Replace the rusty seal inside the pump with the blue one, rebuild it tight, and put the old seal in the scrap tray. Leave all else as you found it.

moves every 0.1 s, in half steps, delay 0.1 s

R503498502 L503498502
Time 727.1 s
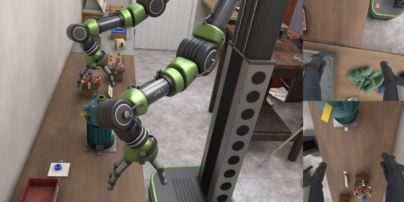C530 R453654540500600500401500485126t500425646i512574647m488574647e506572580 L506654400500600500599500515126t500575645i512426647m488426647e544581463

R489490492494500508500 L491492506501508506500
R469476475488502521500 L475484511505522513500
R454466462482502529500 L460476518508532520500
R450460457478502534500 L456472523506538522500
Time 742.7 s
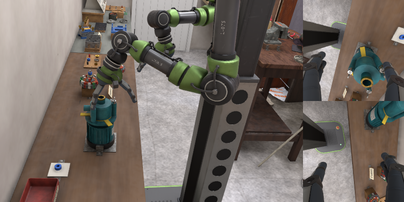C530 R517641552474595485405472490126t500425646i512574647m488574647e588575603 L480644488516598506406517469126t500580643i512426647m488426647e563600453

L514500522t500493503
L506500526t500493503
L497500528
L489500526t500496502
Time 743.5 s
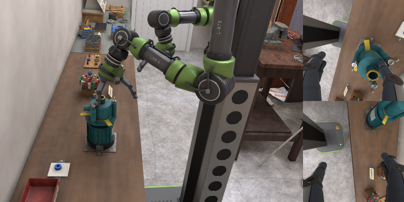C530 R517641552474595485405472490126t500425646i512574647m488574647e588575603 L479644496517598506407518469126t500570648i512426647m488426647e559600454

L473500496t500505498
L477500488t500506497
L484500481t500507496
L491500474t500507496
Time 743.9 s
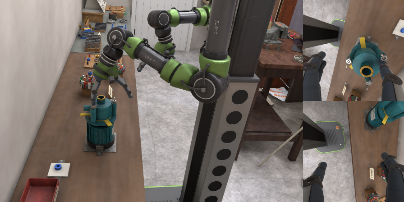C530 R517641552474595485405472490126t500425646i512574647m488574647e588575603 L474644495517598506407518469126t500571647i512426647m488426647e556601456

L501500471t500506497
L508500469t500506497
L516500470t500504498
L523500475t500502499
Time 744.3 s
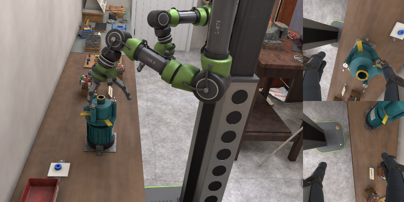C530 R517641552474595485405472490126t500425646i512574647m488574647e588575603 L474644491517598506406518470126t500578644i512426647m488426647e557600456

L528500481t500500501
L531500488t500498502
L531500495t500496503
L528500505t500494503
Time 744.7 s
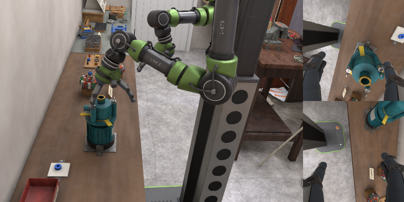C530 R517641552474595485405472490126t500425646i512574647m488574647e588575603 L478644488516598506406517469126t500582643i512426647m488426647e562600454

L522500513t500493503
L515500520t500492503
L506500526
L497500528t500495501
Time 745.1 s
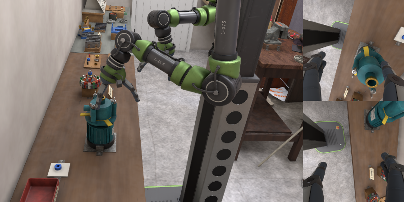C530 R517641551474595485405472490126t500425646i512574647m488574647e588575603 L482644490516598505407517469126t500575646i512426647m488426647e564599452

L487500528t500497501
L480500525
L476498520t500501500
L473498513t500502499
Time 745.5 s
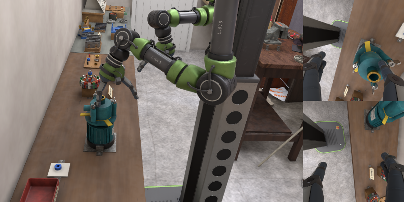C530 R517641552474595485405472490126t500425646i512574647m488574647e588575603 L480644495517598505407518468126t500571647i512426647m488426647e560600453

L472500505t500504499
L473500496t500505498
L477500488t500506498
L482500480t500507497
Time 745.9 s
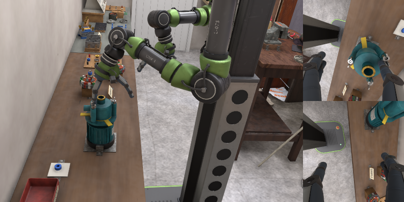C530 R517641552474595485405472490126t500425646i512574647m488574647e588575603 L476644496517598506407518469126t500570647i512426647m488426647e556600456

L491500474t500507497
L501500471t500506497
L509500470
L516500470
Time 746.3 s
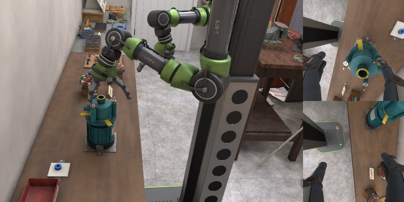C530 R517641552474595485405472490126t500425646i512574647m488574647e588575603 L474644492517598506406518470126t500576645i512426647m488426647e556600456

L523500475
L525500479
L523500485t500498501
L521500491t500496502
